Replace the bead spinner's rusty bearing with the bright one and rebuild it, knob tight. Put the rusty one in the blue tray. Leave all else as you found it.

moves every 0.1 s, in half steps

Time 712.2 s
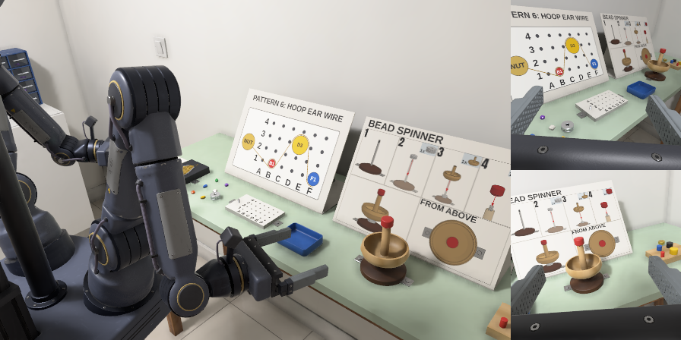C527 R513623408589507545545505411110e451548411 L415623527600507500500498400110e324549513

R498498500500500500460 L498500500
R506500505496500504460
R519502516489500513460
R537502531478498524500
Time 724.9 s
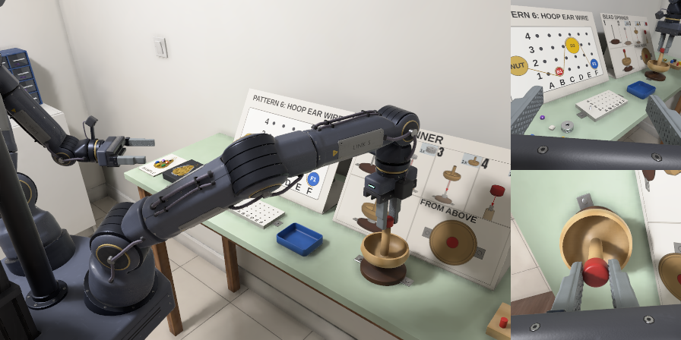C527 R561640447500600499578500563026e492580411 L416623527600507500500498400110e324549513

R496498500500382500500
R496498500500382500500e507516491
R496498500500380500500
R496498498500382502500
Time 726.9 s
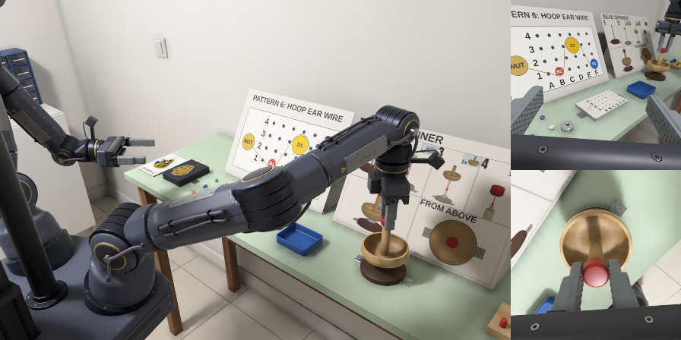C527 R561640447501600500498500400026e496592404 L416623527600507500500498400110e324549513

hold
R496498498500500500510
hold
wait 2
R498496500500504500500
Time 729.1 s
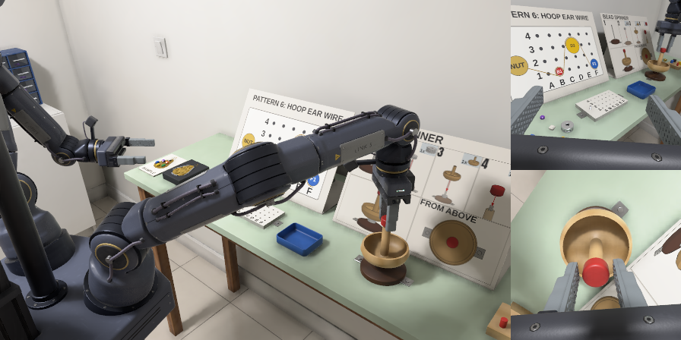C527 R561640447500600499507501600036e493583409 L416623527600507500500498400110e324549513

R498498498500618500500
R498496498500618498500e495490506
R496496500500618498500
R496498500502620498500
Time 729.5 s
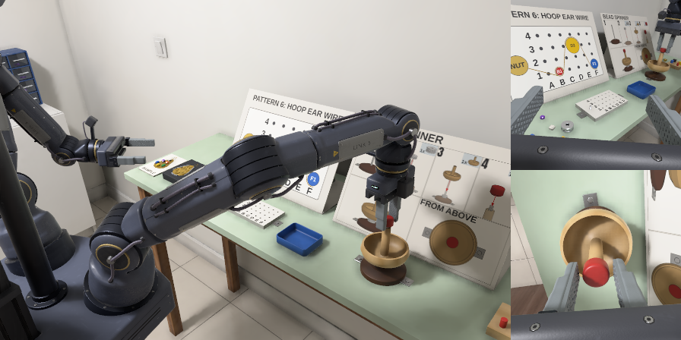C527 R561640447500600499575500566036e492580411 L416623527600507500500498400110e324549513

R498498500502618500500e497490508
R498498498500614500500
R498498498500578500500
R498496500500532498500
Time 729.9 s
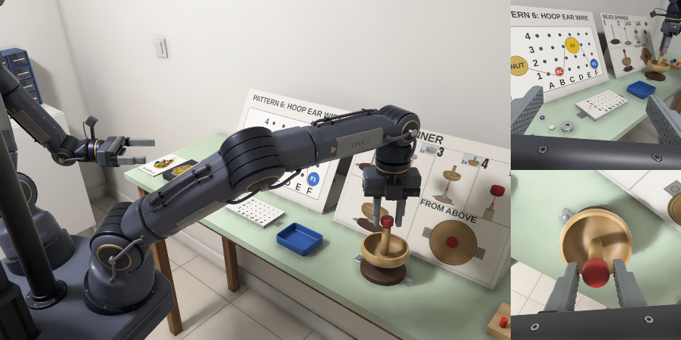C527 R561640447500600500599500488036e491578413 L416623527600507500500498400110e324549513

hold
R496498498500500500500
R496498498500500500464
hold
hold
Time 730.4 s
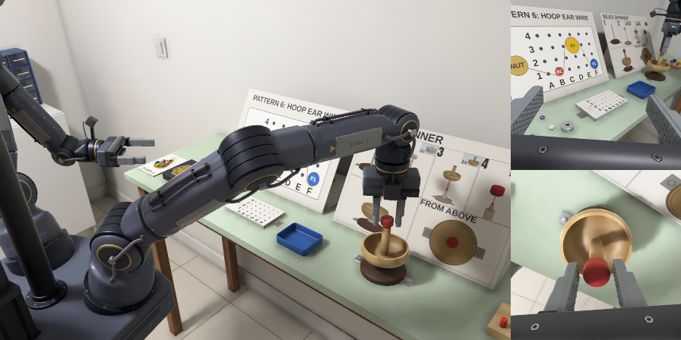C527 R561640447500600500598500481036e490577413 L416623527600507500500498400110e324549513

hold
hold
hold
R496498500500496500500
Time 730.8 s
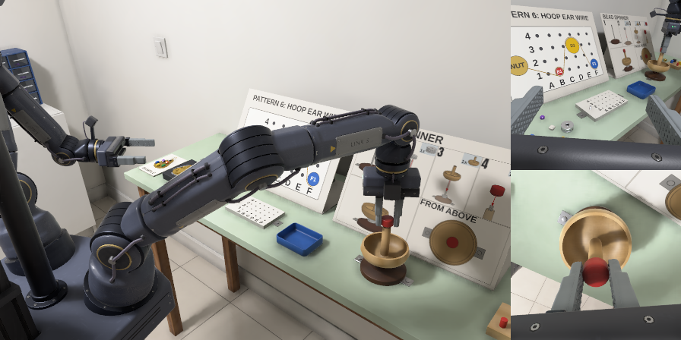C527 R561640447501600500598499481026e490577413 L416623527600507500500498400110e324549513

R496498500500460502500e505512494
R498498500500412502500
R498498500502388502500
R496498500502380502500e507516491
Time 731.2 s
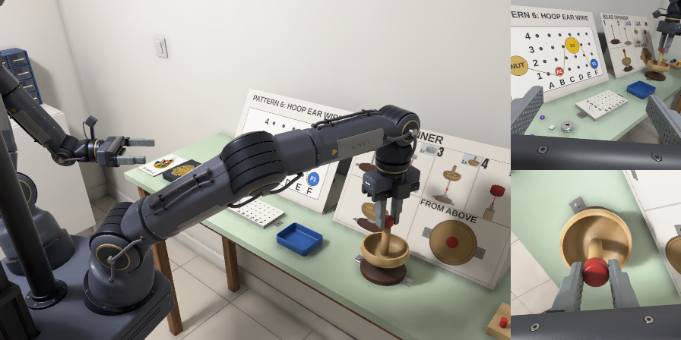C527 R561640447500600500594500534026e491579411 L416623527600507500500498400110e324549513

R496498500500382500500
R496498500500382500500
R496498500500380500500e509516491
R496498500500382500500
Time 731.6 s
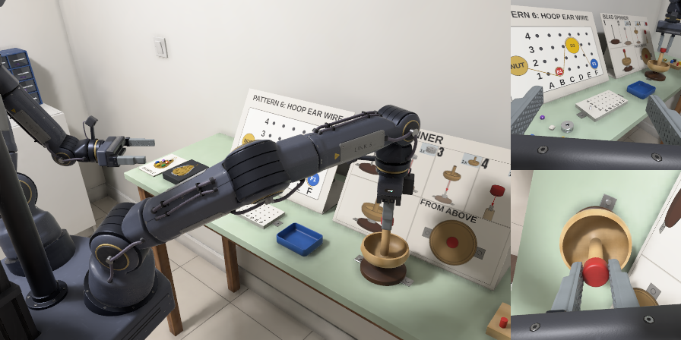C527 R561640447500600500534500594026e492582409 L416623527600507500500498400110e324549513

R496498500500380500500
R496498498500378500500e509516493
R496498498500382500500
R496498498500382500500
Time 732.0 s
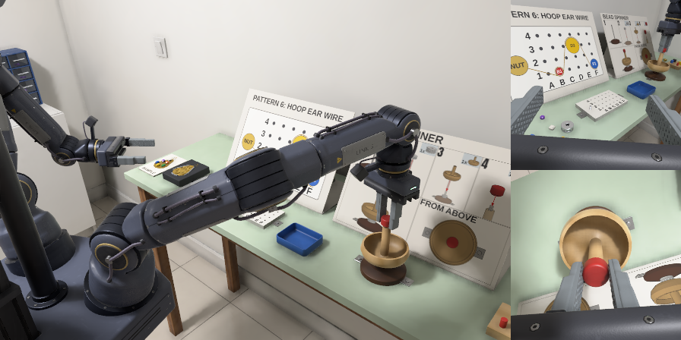C527 R561640447500600500448500586026e494585407 L416623527600507500500498400110e324549513

R496498498500380500500e510516495
R496498498500382500500
R496498498500382500500
R496498498500382500500e508516495
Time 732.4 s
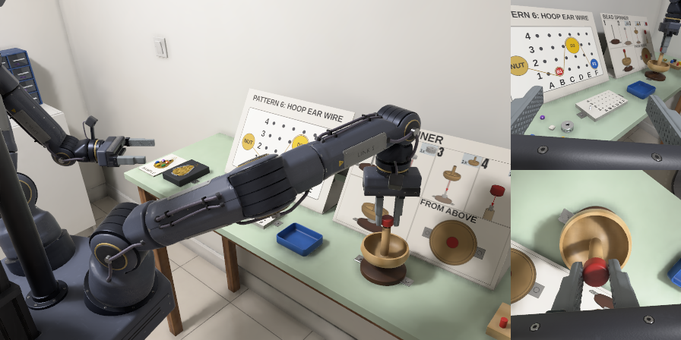C527 R561640447500600500400500503026e495587406 L416623527600507500500498400110e324549513

R498498498500380500500
R498498498500380500500
R498498498500380500500e506514495
R498498498502382500500
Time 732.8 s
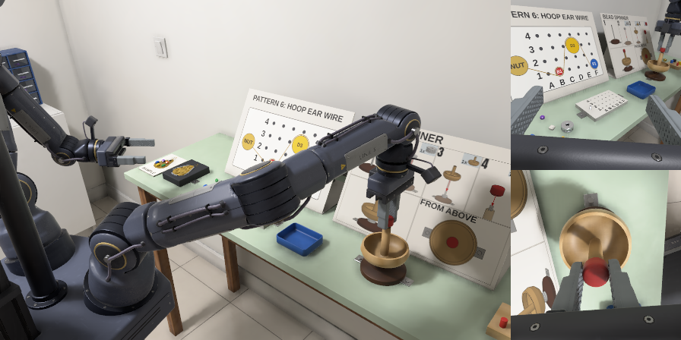C527 R561640447499600500435499424026e496590405 L416623527600507500500498400110e324549513

R498498498502382500500
R498498498500384500500e502514496
R498498500500422498500
R498498500502466500500
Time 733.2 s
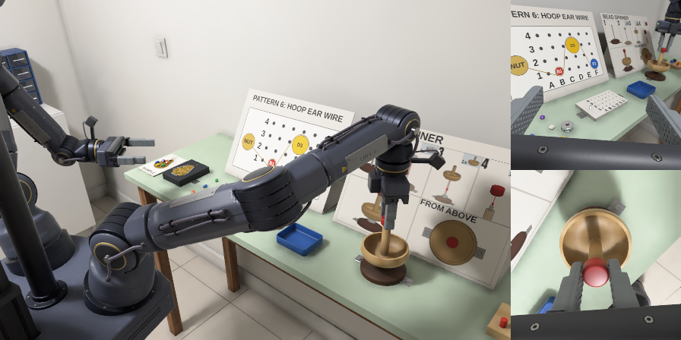C527 R561640447500600500498500400026e497592405 L416623527600507500500498400110e324549513

hold
hold
R498498498500500498510
R498498498500500498509
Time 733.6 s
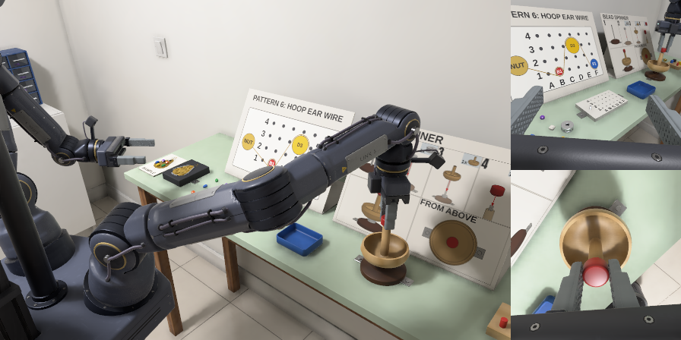C527 R561640447500600500499500400026e497592405 L416623527600507500500498400110e324549513

hold
hold
R496498500500504500500
R496498500500540500500
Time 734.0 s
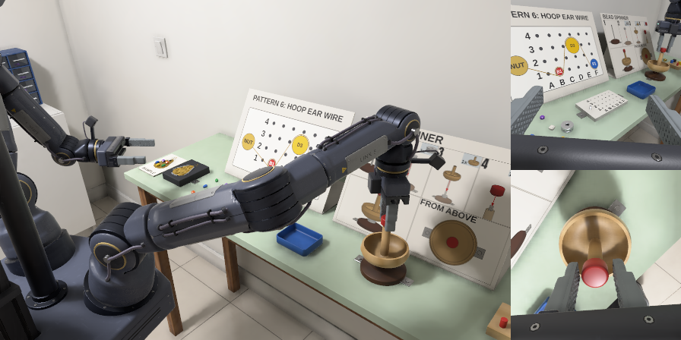C527 R561640447500600500497500400035e496592404 L416623527600507500500498400110e324549513

R498498500500586500500
R498496500500614500500e499492506
R498496500500620500500
R498498500500618500500
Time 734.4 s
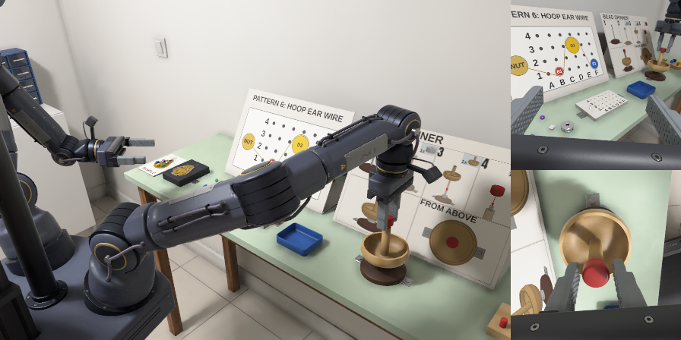C527 R561640447499600500430500429035e496590405 L416623527600507500500498400110e324549513

R498498498500618500500e496490502
R496496498500618500500
R496498498500620500500e496492502
R498498500500620500500
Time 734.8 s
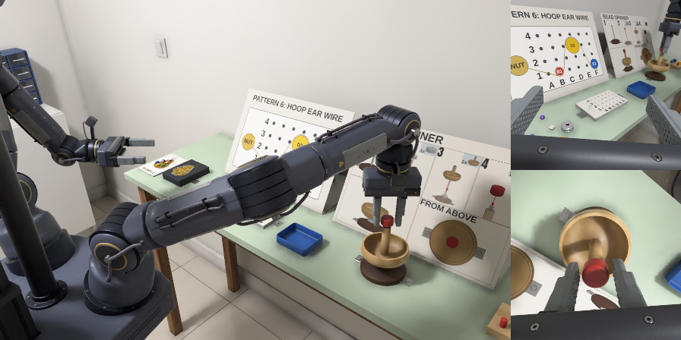C527 R561640447500600500400500509035e495588406 L416623527600507500500498400110e324549513

R498498500500618500500
R498496500498620500500e497490508
R496496500500618500500
R498498498500618500500
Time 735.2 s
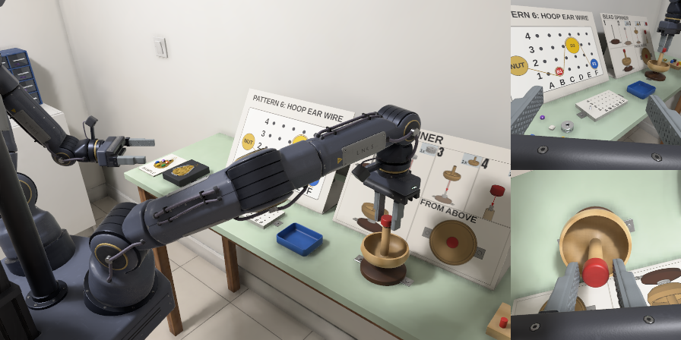C527 R561640447500600500454500589035e494585407 L416623527600507500500498400110e324549513

R498498498500620500500e497490506
R498498500500618500500
R496498500500618500500
R496496500500620500500e495488508
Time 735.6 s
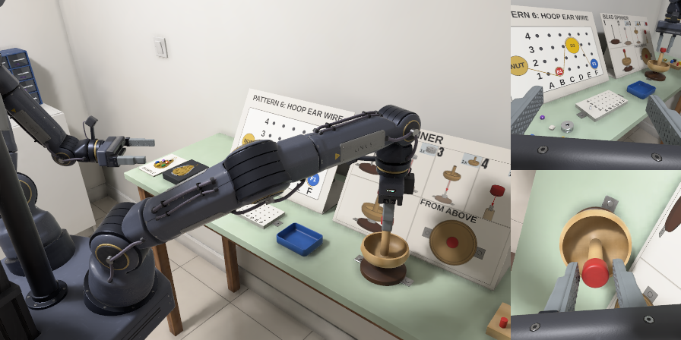C527 R561640447500600500540500592035e493582409 L416623527600507500500498400110e324549513

R498496498500620500500
R498498498500618500500
R498498500500620500500e497490508
R496498500500618500500
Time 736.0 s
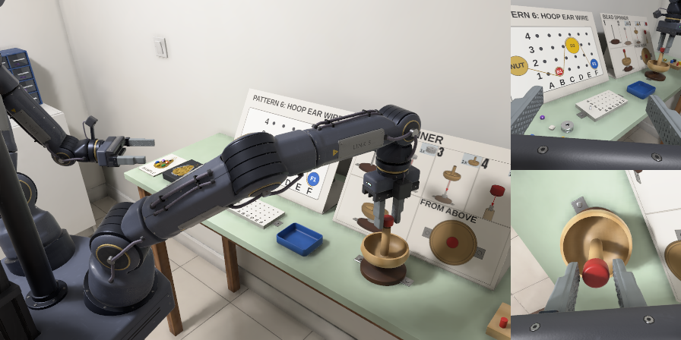C527 R561640447499600500596500528035e492580411 L416623527600507500500498400110e324549513

R498498498500618500500
R498496500500580500500e497496506
R498496498500534500500
hold
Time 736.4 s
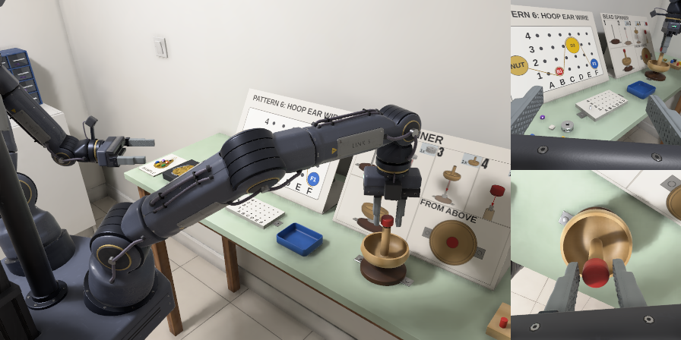C527 R561640447499600500598501481035e491579412 L416623527600507500500498400110e324549513

hold
R496498500500498498465
hold
R498498500500500500500
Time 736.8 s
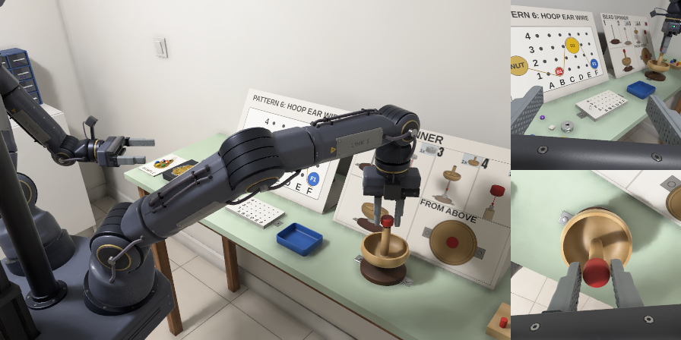C527 R561640447500600500598500481027e491578412 L416623527600507500500498400110e324549513

R498498498
R498498500500498500500
R498498500500460500500
R498498500500412498500
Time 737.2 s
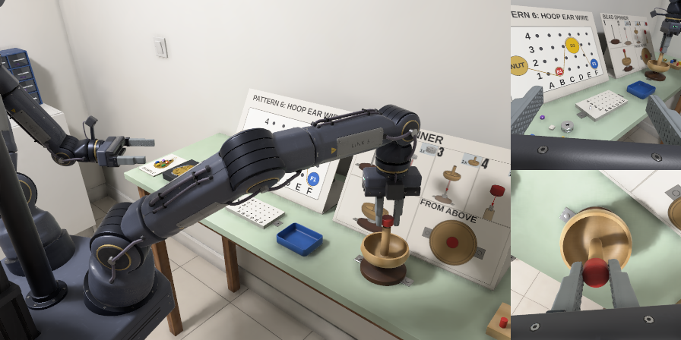C527 R561640447500600500600500501026e491578412 L416623527600507500500498400110e324549513

R498498500500386498500e505510490
R498498500498382500500
R498498500500380500500e507516489
R498498500500382500500
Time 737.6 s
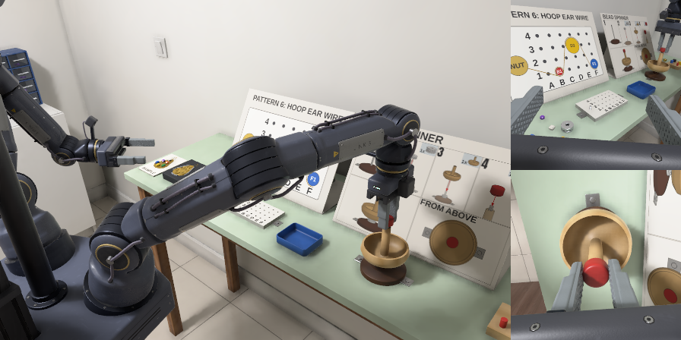C527 R561640447500600500563500578026e492581410 L416623527600507500500498400110e324549513

R498498500500382500500
R498498500500380500500e505514490
R498498500500380500500
R498498500500382500500
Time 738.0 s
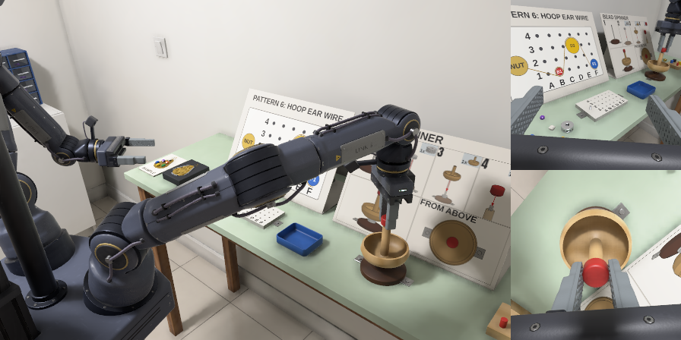C527 R561640447500600500479500598026e493583408 L416623527600507500500498400110e324549513

R498498500500382498500e505514492
R498498500500380498500
R498498500500382500500
R498498500500380500500e505514494
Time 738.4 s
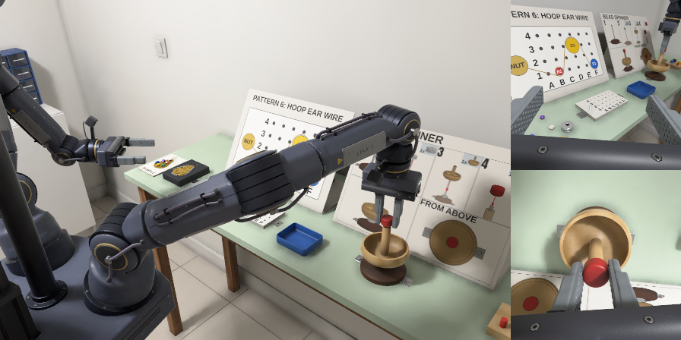C527 R561640447500600500416500555026e494586407 L416623527600507500500498400110e324549513

R498498500500380498500
R498498500500380498500e505514494
R498498500500382500500
R498498500500380498500
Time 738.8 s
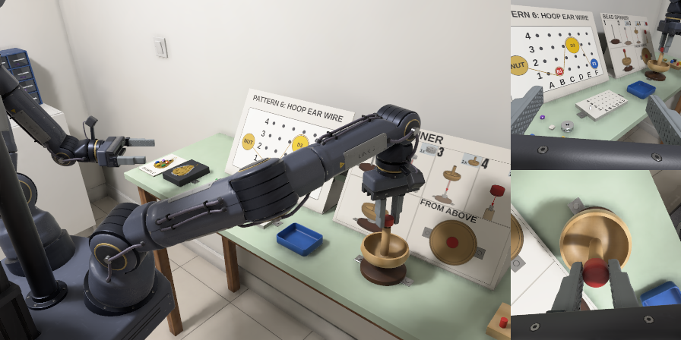C527 R561640447500600500404500470026e495589406 L416623527600507500500498400110e324549513

R498498500500380498500e505512494
R498498500500382500500
R498498500500382500500
R498498500500384498500e503512494
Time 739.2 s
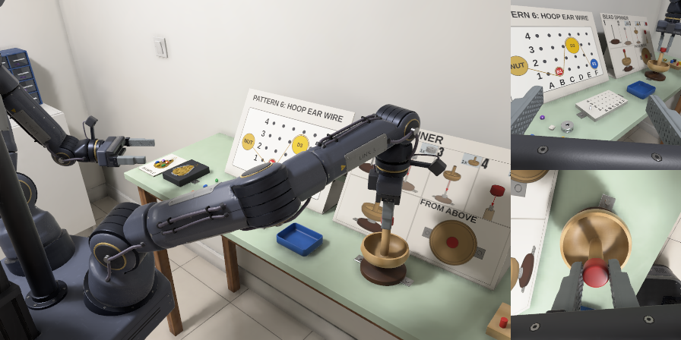C527 R561639447500600500473500404026e496591405 L416623527600507500500498400110e324549513

R498498500500420500500
R498498500500466500500
hold
hold
R498498500500500498510
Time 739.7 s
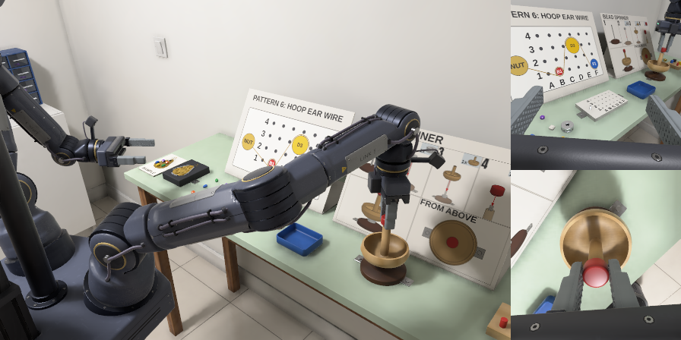C527 R561639447500600500499500400026e497592404 L416623527600507500500498400110e324549513

R498498500500500498509
hold
hold
R496496500500520500500
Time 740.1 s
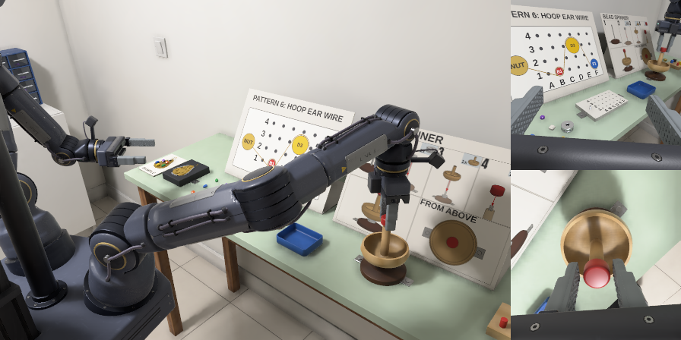C527 R562640447501600500499500400035e496592404 L416623527600507500500498400110e324549513

R496496498500564500500
R498498498500602500500e498494504
R498498500500616500500
R498498500500618500500
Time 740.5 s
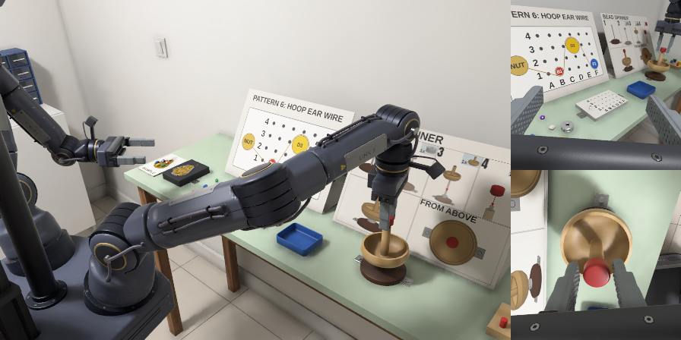C527 R561640447500600500438500422035e496591405 L416623527600507500500498400110e324549513

R496496498502618498500e498490500
R496496498500620498500
R498498498500618500500
R498498500502618500500e496490504
